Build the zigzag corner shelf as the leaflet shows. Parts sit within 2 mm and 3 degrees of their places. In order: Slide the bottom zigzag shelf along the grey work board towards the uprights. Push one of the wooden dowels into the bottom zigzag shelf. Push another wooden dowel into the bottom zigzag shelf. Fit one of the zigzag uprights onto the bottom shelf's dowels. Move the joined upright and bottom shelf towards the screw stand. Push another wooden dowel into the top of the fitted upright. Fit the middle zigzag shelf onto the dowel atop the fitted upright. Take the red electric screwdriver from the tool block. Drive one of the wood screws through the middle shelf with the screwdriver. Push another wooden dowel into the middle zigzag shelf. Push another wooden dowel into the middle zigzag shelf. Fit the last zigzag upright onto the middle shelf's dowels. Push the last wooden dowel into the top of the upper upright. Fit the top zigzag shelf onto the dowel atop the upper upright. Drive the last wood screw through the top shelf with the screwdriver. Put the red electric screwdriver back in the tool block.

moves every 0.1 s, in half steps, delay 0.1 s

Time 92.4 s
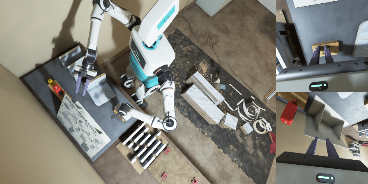C569 R447754324477562425596500471037e476680442 L518816301500600500432500573019e585727274

hold
hold
hold
hold
hold
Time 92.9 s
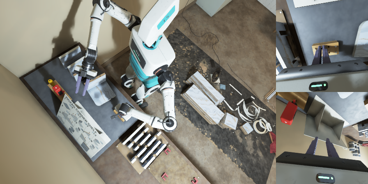C569 R447754324477562425596500471037e476680442 L518816301500600500432500573006e585727274

L500472500
L496444502500498500500e505476502
L486424516500492500500
L471416532499488498500
L461418544499484498500
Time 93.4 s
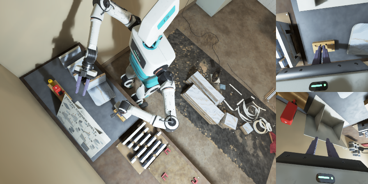C569 R447754324477562425596500471037e476680442 L516803304499600500429500570006e585723274

L456428546502480499500
L464444540502482499500
L474462529500488500500
L487482513
L495494503
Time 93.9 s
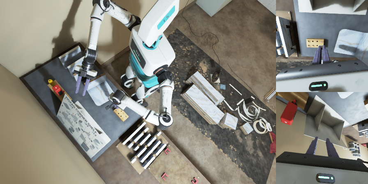C569 R447754324477562425596500471037e476680442 L507787314500600499420501560006e573715277

hold
L500500500
hold
B499500492
B497500479
R499500503 L499500503 B495500464
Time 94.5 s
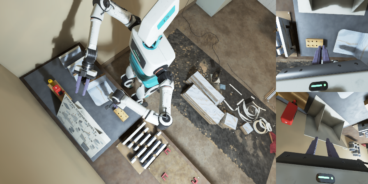C569 R446754325476562425595500470037e476680442 L506787314500600500420500560006e571714277

B493500452
B492501441
R499498503 B491501433
L498500501 B490501429
B490500429
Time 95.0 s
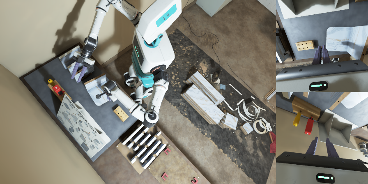C569 R436754352462562431588500452037e488680462 L492787330500600500433500574006e549714281

B491500431
B492501437
R499502498 B493501445
L501500497 B494500457
B496500470
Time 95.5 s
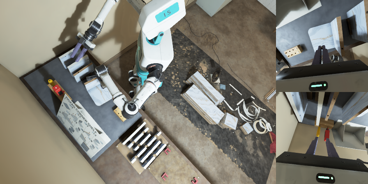C569 R430754390446562443573500432037e507680483 L479787354500600499454501589006e521714292

R501500497 L501500497 B498500485
R499500494
hold
R500500500
hold
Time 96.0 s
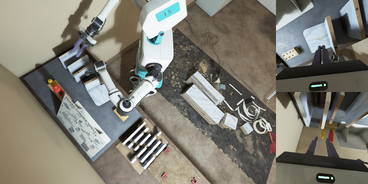C569 R430754397443562446569500428037e512680486 L477787359500600500459500591006e516714295

hold
hold
L495478521500492500500
L490452543500484500500
L486434558500480500500
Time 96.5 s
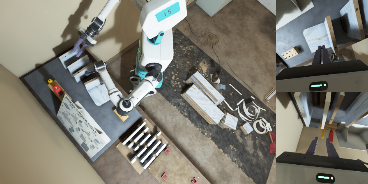C569 R430754397443562446569500428037e512680486 L477785361500600500457500590006e515713297

L485434563500478500500
L488468548500482500500
L492508529502490499500
L496518511503496501500
L499508503
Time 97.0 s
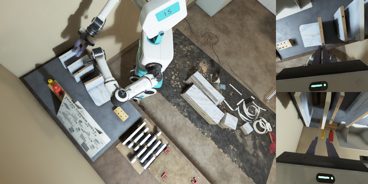C569 R430754398443562446569500428037e512680486 L474775374501600499443501582006e507707307

hold
L500500500
hold
hold
L498522501
L497542504500502500500e493510504
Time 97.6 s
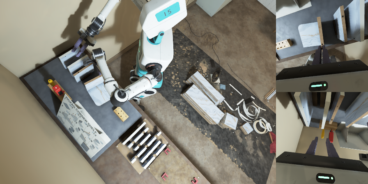C569 R430754398443562446569500428037e512680486 L474776374500600500442500582006e507708307

L497544504
L498532501
L500524500
L500518500
hold
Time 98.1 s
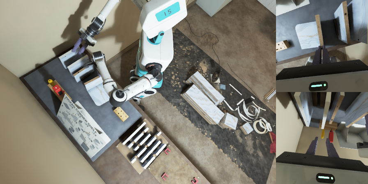C569 R430754398443562446569500428037e512680486 L473785375500600500443500582006e506711308

L500508500
hold
hold
L499514498
L499520498
L500518500
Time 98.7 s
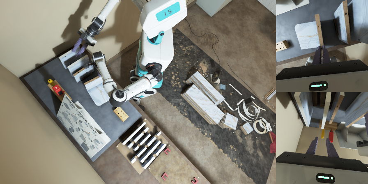C569 R430754398443562446569500428037e512680486 L473786375500600500443500582006e506711308

L500514500499500498512
hold
hold
hold
L500506500
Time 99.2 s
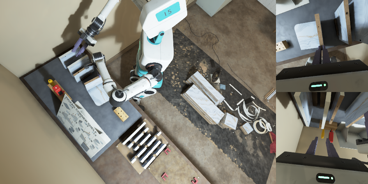C569 R430754398443562446569500428037e512680486 L473788375500600500443500582006e505712308

hold
L502496499
L500482500
L500470500
L500466500
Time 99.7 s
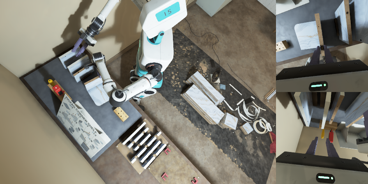C569 R430754398443562446569500428037e512680486 L473787375500600500443500582018e505712308

L500472500
L500484500
hold
hold
L500500500500500500482
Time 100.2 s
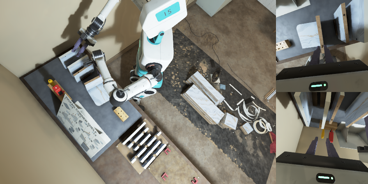C569 R430754398443562446569500428037e512680486 L473781375500600500443500582018e506709308

hold
hold
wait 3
L500502500
L500510500
L500520500
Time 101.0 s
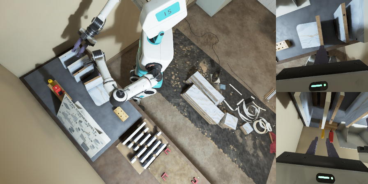C569 R430754398443562446569500428037e512680486 L473781375500600500443500582000e506709308

L500524500
L500526500
L502534499
L501540497e496510502
L501546497e496510502
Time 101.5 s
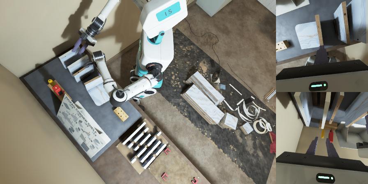C569 R430754398443562446569500428037e512680486 L473785375499600500443499582000e506711308

L501550497
L500548496
L502544495
hold
hold
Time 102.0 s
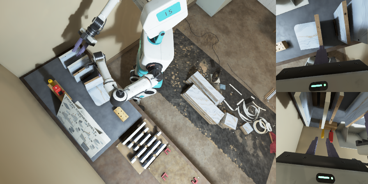C569 R431754398443562446569501428037e512680486 L473787375498600500443499582000e506711308

hold
R479514508501500502500e490514507 L503516496
R466528517503498505500e480528514 L502488495
R470548517e473536513 L497452495499500498500
R488558508e470542511 L486424494499498503515
R508562494500502496500e468552516 L453436477493496508500
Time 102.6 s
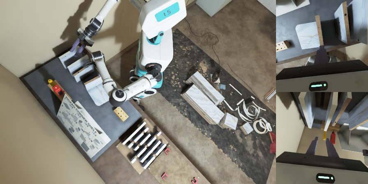C569 R425760400442561446570503428037e509686488 L472782375500600500443500582000e506709308

R519558484499502494500e471554519 L417462459488494512529
R514548488498502496500e479544512 L396480449486494516500
R509536496e487532509 L393486446485494519540
R504518498e492518506 L393486446485492519529
Re496506502 L391486447485492519521
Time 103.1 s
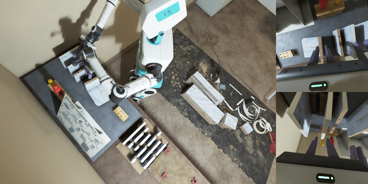C569 R428774398443562446569500427037e502698492 L451771364489599490439501579036e505705312

L390488445485492519500
R500502500 L391488447486492521512
L397488451485494519500
L409488456486494516506
L428490467489496514500
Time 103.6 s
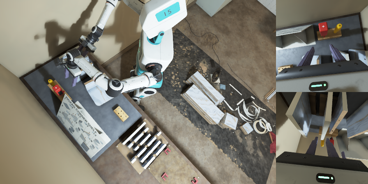C569 R428775398443562446569500427037e502699492 L422768350475594476433501574069e499705321

L450496476494498510500
L473498487496498506500
hold
hold
hold
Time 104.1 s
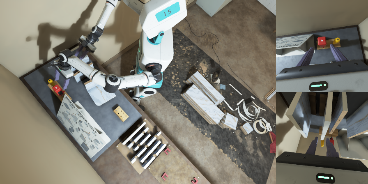C569 R428775398443562446569500428037e502699492 L410766344469590470431500572075e496707327

R507520501
R514538502
R510550502499500498500
R503552501
R500548500
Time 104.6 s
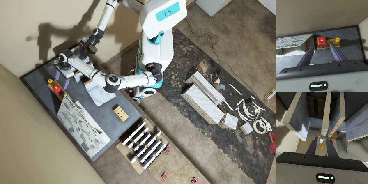C569 R430781398444563446569500428037e499705494 L410766344469590470431500572075e496707327

R500536500
R500520500
hold
hold
R500500500500500500463
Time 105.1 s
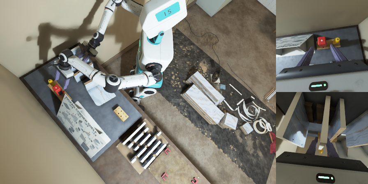C569 R430789398444563446569499428037e497713495 L410766344469590470431500572075e496707327

hold
hold
hold
hold
R500500500
hold
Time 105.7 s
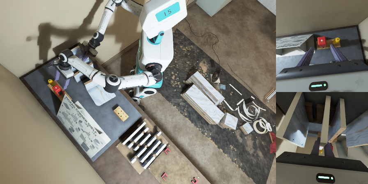C569 R430790398444563446569500428017e497713495 L410766344469590470431500572075e496707327

hold
R500470500
R500440500
R499414498
R502408499
R500406500499500503500e529438499
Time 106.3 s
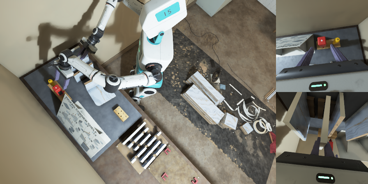C569 R430777399444563446569499428017e500703494 L410766344469590470431500572075e496707327

R498408501e528452506
R501402502499502498500e529458508
R507400501498506492500e526466512
R527430500495516476500e518476505
R544464503494526461500
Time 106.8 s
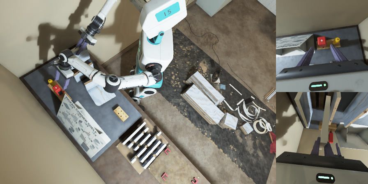C569 R432752399446566448566496425017e508689495 L410766344469590470431500572075e496707327

R551486504493532454500
R551490504495532453500
R551494504495532453500
R550492502495532453500
R550492502494532452500
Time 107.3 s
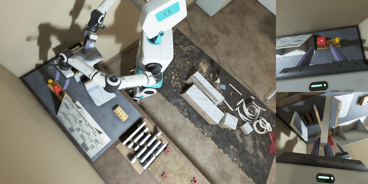C569 R446748400466584458534469411017e510685492 L410766344469590470431500572075e496707327

R552492501494532452500e498496483
R549494500495532453500e496498484
R548492498495532453500e496502487
R549494496496532451500e492508488
R547498495496532451500e488512490
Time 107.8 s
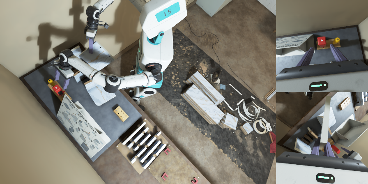C569 R460746400494591460489459409017e509685488 L410766344469590470431500572075e496707327

R545500491494532452500e488514495
R546502488494532452500e489516496
R544504485496530451500
R539504483497530453500
R535508480495532453500
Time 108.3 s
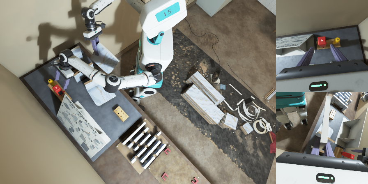C569 R472747397523585453446472421017e506689485 L410766344469590470431500572075e496707327

R534510479494532452500
R530514476493530450500
R525516474494530452500e484532508
R522518473494532452500e485532510
R522518471496532451500
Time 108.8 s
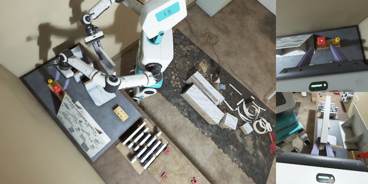C569 R480751390542568440418500443017e501697487 L410766344469590470431500572075e496707327

R517520471494530452500
R513520471494530452500
R510520471494532452500
R510520471494532452500e490544516
R510520471494530452500e492544515
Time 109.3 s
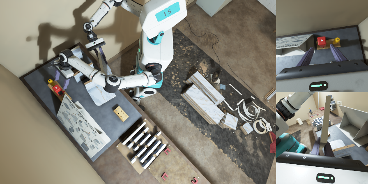C569 R484757382547543423413539469017e497709491 L410766344469590470431500572075e496707327

R508520471494530452500e495544516
R506520472494530452500e496548520
R506522472495530453500
R505520470495530453500
R505522470494530452500
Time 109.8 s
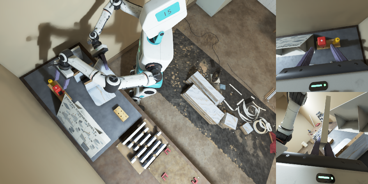C569 R486763373536520409434574490017e496721496 L410766344469590470431500572075e496707327

R505524470494530452500
R505528470495530453500
R505528470493530454500
R505530470493530454500
R505532470494528456500
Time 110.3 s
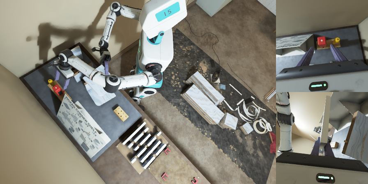C569 R486771365511504401473596501017e498741500 L410766344469590470431500572075e496707327

R507534470494526461500
R507536479496518473500
R505536488496510484500
R502520495
hold
